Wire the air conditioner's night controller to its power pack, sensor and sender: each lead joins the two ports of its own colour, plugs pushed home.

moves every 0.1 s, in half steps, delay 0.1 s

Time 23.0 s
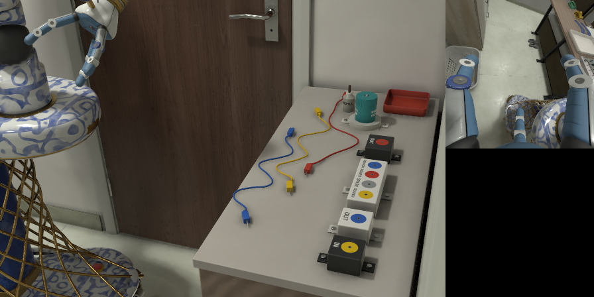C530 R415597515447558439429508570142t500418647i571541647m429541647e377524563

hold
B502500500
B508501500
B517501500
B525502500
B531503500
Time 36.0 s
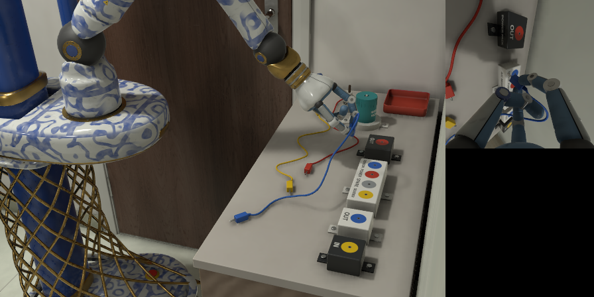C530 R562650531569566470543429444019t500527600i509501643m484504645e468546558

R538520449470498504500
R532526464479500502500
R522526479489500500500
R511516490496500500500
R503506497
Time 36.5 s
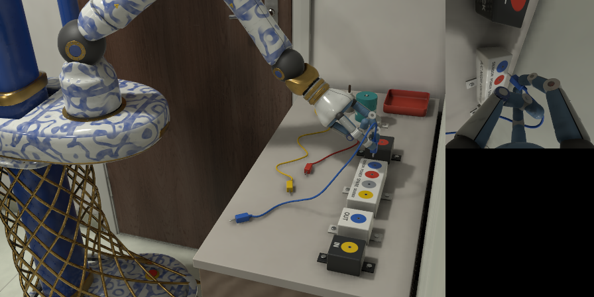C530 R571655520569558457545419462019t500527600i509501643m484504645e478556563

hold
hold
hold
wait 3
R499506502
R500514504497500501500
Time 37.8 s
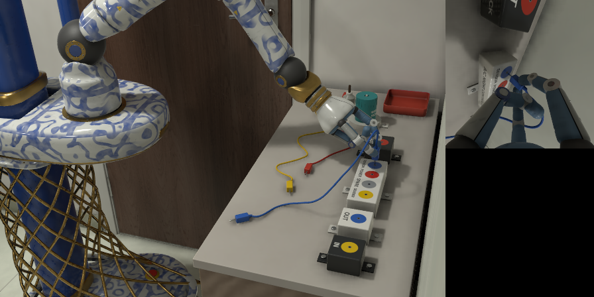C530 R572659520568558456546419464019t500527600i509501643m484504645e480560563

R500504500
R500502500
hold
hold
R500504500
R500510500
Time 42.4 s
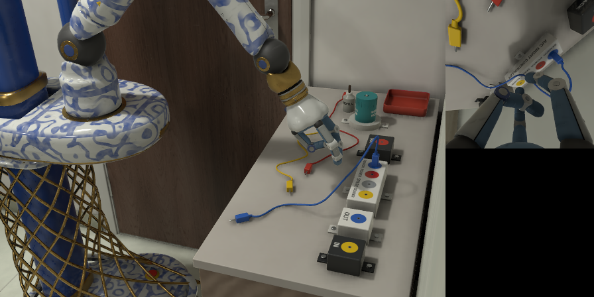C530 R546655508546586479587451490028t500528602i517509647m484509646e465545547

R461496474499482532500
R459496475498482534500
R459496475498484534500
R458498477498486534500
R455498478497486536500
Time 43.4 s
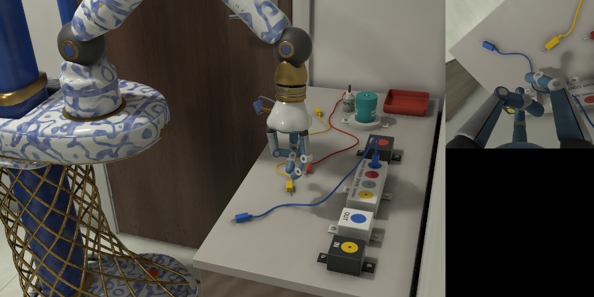C530 R521654495491598482598512518028t500528603i517509647m483510646e469551545

R441520485499494537500
R447532487500496533500
R455544488502498529500
R469544491501500518500
R483536494500500509500
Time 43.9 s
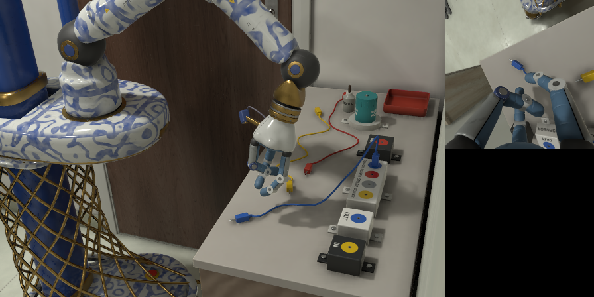C530 R506661491462591482588542523028t500528602i517509647m483510646e475560543

R492520499
hold
hold
hold
hold
hold
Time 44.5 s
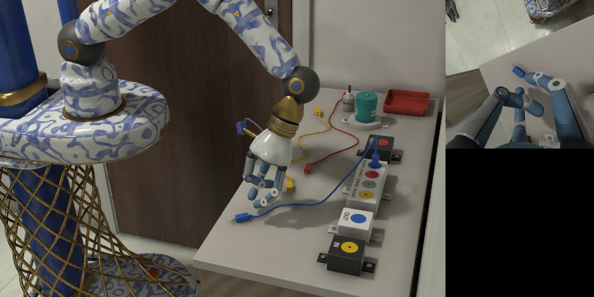C530 R504666490458589482586545523028t500528602i517509647m483510646e477563542

hold
R495508496500500511500
R490516493499498522500
R488522492501498527500
R488520492501498527500
R489522495
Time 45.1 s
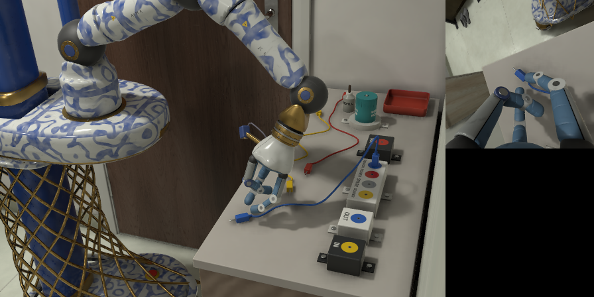C530 R502668489447583481579556524028t500528602i517509647m483510646e481571541

R493524497499500506500
R492518499499500502500
R496512498
hold
hold
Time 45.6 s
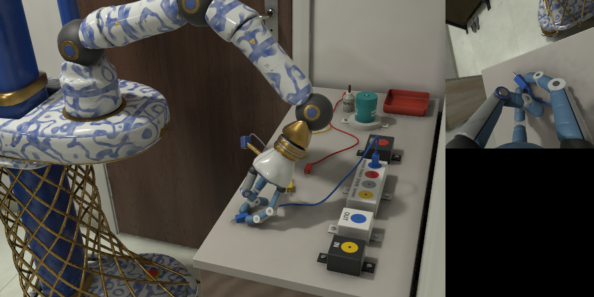C530 R499673488441579481575562524028t500528603i517509647m483510646e483577540

hold
hold
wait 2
Ri494497501m506497501
Ri487493493m513493493
Ri487493493m513493493
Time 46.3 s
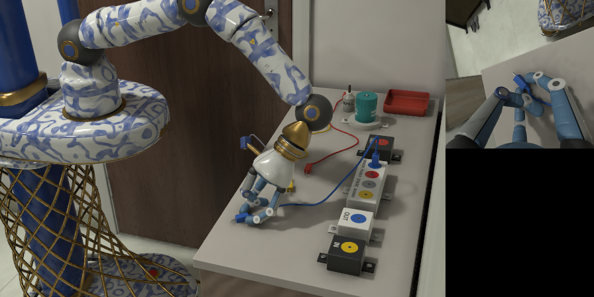C530 R499674488441579481575562524027t500528603i516509647m484509647e483577540

Ri487493493m513493493
Ri486497492m514496492
Ri484499492m515498492
hold
Rt500499498i485500493m515499493
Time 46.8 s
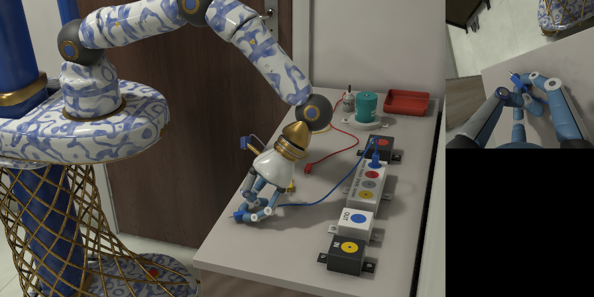C530 R499674488441579481575562524019t500528603i512503645m488503644e483577540

Rt500499497
hold
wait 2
R503474499
R503448499500502496500
R505442498496508485500
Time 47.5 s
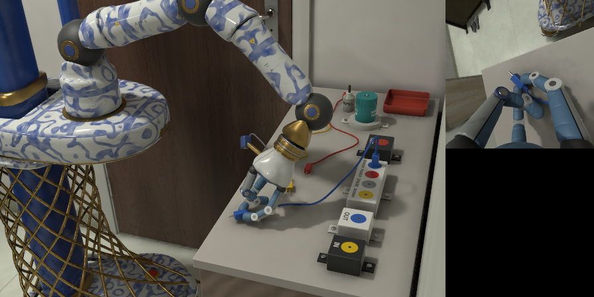C530 R500672488441579481575562524019t500527600i512503645m488503644e483576540

R506450496492514474500
R511458496492516470500
R512464497492516468500
R516470494492516468500
R519474493492516468500
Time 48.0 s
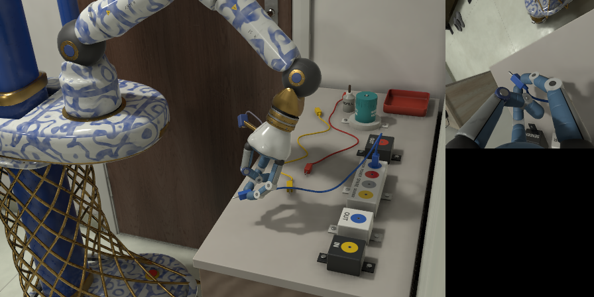C530 R502659487458589482589544511019t500527600i512503645m488503644e475560542

R520478494492516468500
R522482495491514465500
R523486493491512465500
R524488491491512467500
R526492492493512466500
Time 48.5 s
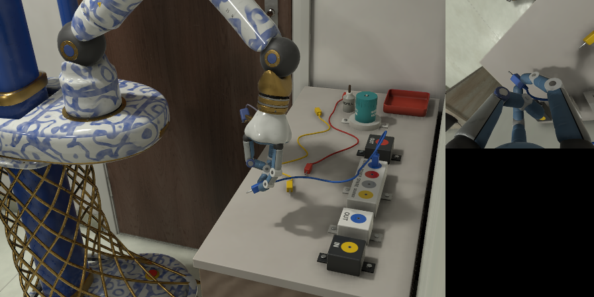C530 R509654485484596479599515496019t500527599i512503645m488503644e467549544

R527494493493512466500
R527494493491510465500
R529496493491510465500
R530496492492510464500
R533496491492508464500
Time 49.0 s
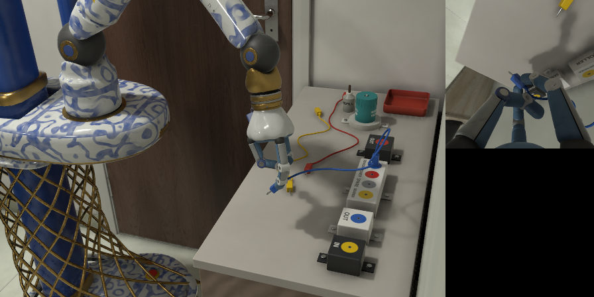C530 R517652483512595472597483485019t500527600i512503645m488503644e462544545

R535496491494506464500
R535498490494506464500
R536500488494506464500
R538500489497504463500
R543498487497502462500
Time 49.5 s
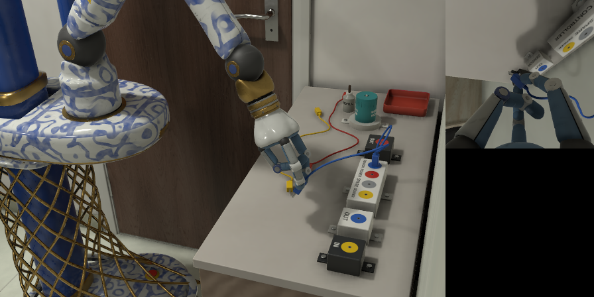C530 R528652480540584464585452480019t500527600i512503645m488503644e458542540

R547498484499502462500
R554498483501500463500
R561498481504500462500
R563508478505498465500
R560520479507496470500
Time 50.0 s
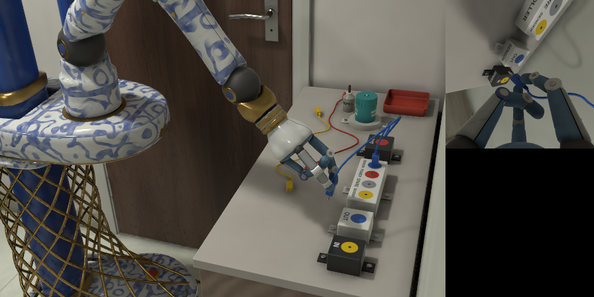C530 R542651476565567463564426478019t500527600i512503645m488503644e452549523

R545526483506496481500
R527528488502498490500
R514518498
R504508500501498498500
hold
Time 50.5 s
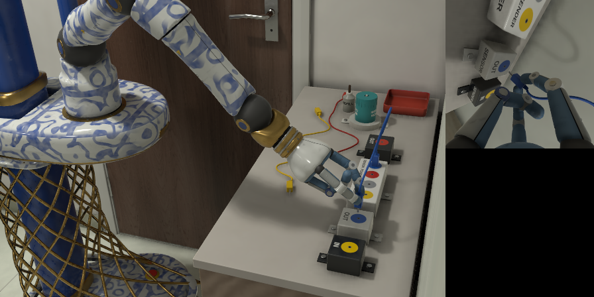C530 R553656472574558466553418476019t500527600i512503645m488503644e452561511

hold
hold
R500498500
hold
hold
hold
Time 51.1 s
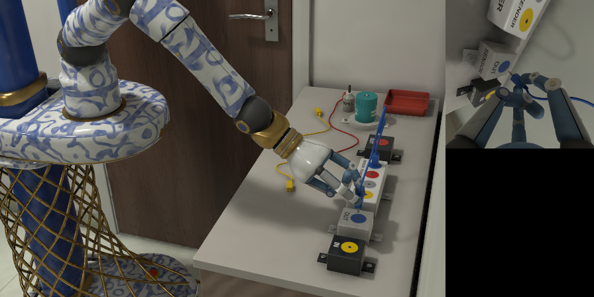C530 R553656472575558467552418476019t500527600i512503645m488503644e452562510

R500500500
R500506500
R500510500501500498500
R502512501
R500510500
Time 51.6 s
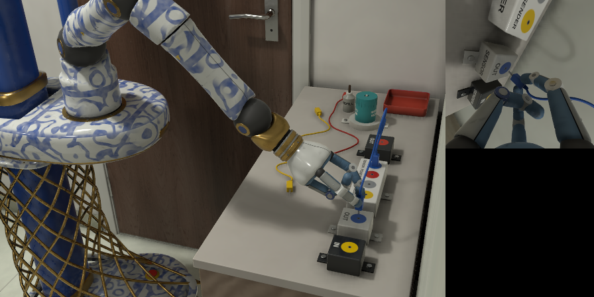C530 R553657472575557467552418476019t500527600i512503645m488503644e452563510

R499508502
R499506502
R500506500
R500504500
hold
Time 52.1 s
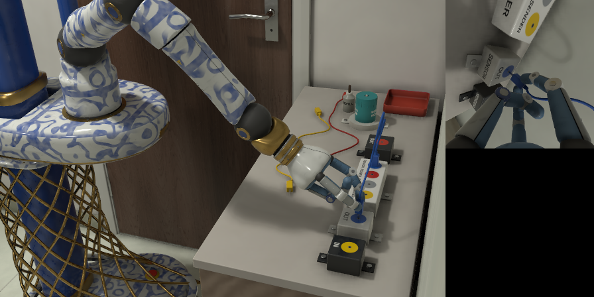C530 R553660472575557467552418476019t500527600i512503645m488503644e452565509

hold
R500500500
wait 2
R500504500
R500510500
R500514500
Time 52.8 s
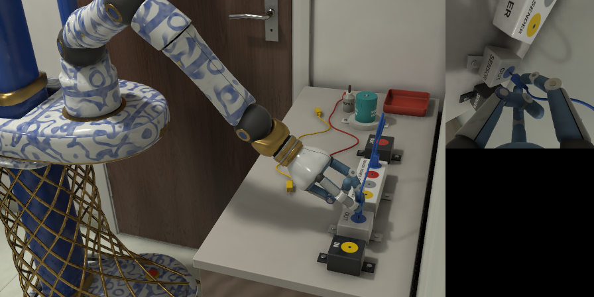C530 R553660472575557467552418476019t500527600i512503645m488504644e452565509

R500516500
R499516502
R499516502
R499518502e499514493
R500516500e499512493
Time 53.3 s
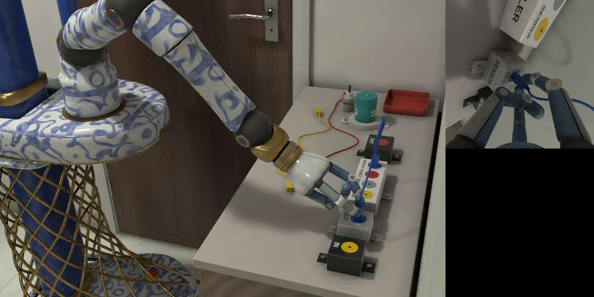C530 R553663472576557467552418476020t500527600i513505645m488506644e453567508

R500514500e502508496
R502514501501500503500e503508497
Re503506499
hold
R503512499
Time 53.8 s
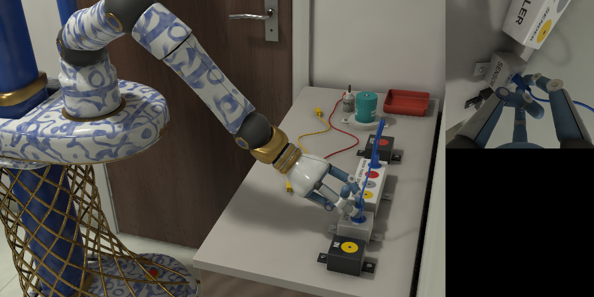C530 R553664472575557467552418477021t500527600i512508645m488508645e453569507

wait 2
Rt500500499i503502499m498502499
Ri506503499m494503499
Rt500500501i506503499m494503499
Ri507504500m494503499
Rt500501502i502501501m498501501
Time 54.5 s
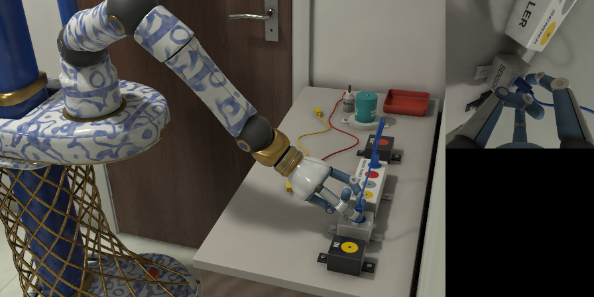C530 R553666472575557467552418476029t500527599i517511644m483511644e453570507

Rt500501502i499499502m501499502
Rt500501502i497498502m503498502
Rm502498502
hold
hold
R480488511499498502500
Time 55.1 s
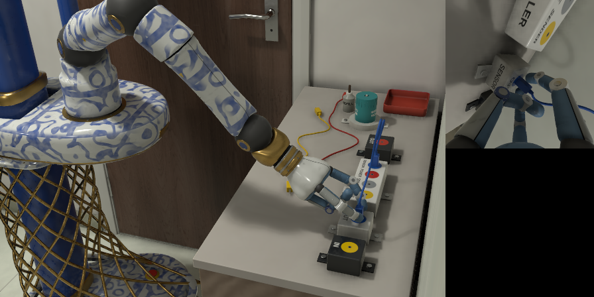C530 R553666472575557467552418476029t500529602i517510646m483510646e453569507

R460476521498496505500
R455470526492488514500
R464474527486480522500
R472478529486478527500
R476482529486476527500
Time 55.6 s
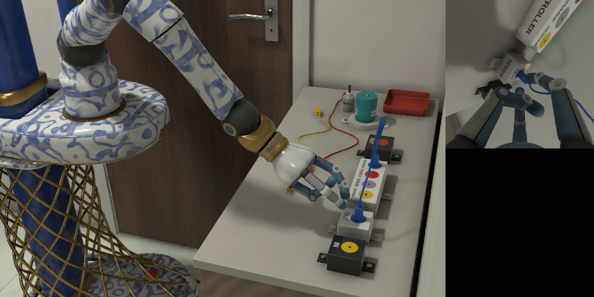C530 R544661477572562470561422486029t500529602i517510646m483510647e449559511

R480484530485476528500
R482486529483478528500
R487488529484478526500
R490490528485476528500
R491492529485476528500
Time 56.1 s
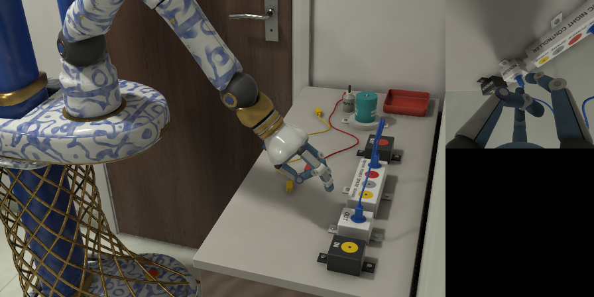C530 R539657486561575474579439512029t500529602i517510646m483510647e451549523

R491492529485478528500
R491492529485478528500
R492492527484478526500
R491494529484478526500
R493494530483476528500
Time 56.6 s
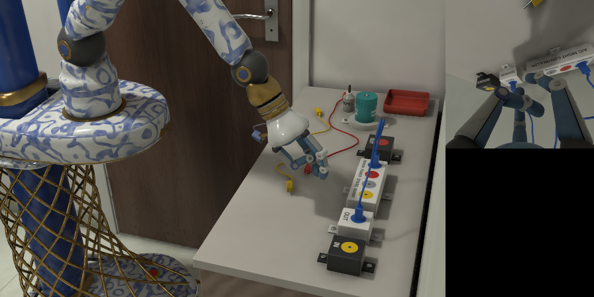C530 R536655493547585474586464537029t500529602i517510646m483510647e457544536

R494496528483476528500
R494498528485478528500
R494496528486478527500
R494496528484478526500
R494498528483478528500
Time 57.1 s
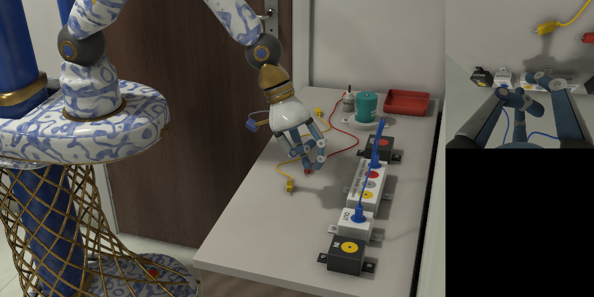C530 R533654501531590470580492559029t500529602i517510646m483510647e461542547

R493498530483478528500
R493500530484478526500
R493500530484478526500
R495500531483478528500
R494502532483476528500
